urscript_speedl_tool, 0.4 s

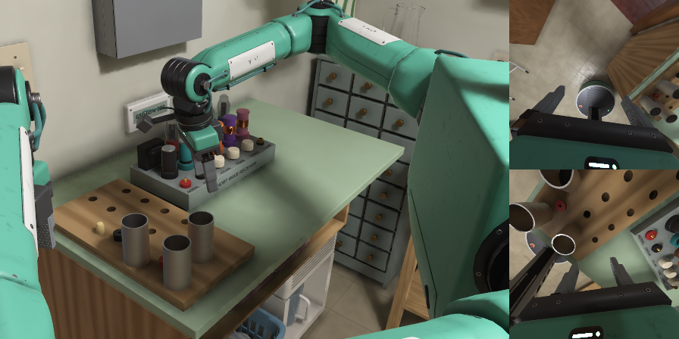R -65 505 868, 17 98 8, -42 0 91, 61. L -250 408 460, 0 100 0, 14 0 99, 110. Base. Camera 1572, 3 49 87, 100 -6 0

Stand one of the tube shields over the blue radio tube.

speedl(in_tool([0.073, -0.126, 0.013, -0.06, -0.05, -0.23]), a=5) # right
rq_move(113) # right
speedl(in_tool([0.000, -0.001, 0.000, 0.00, 0.00, 0.00]), a=5) # left
rq_move(0) # left
set_base([0.000, 0.000, 0.000])
